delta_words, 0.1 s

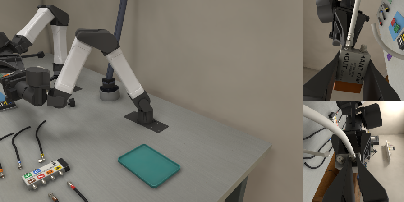R -500 287 892, 52 19 -84, 17 -98 -11, 10. L -502 302 863, -82 -11 57, -8 99 9, 44. Camera 495, 0 42 91, 100 0 0

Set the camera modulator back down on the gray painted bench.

R left 1 down 1 tipnear 4 ccw 1 tipright 10 close 5 L left 1 near 1 tipaway 0 close 10
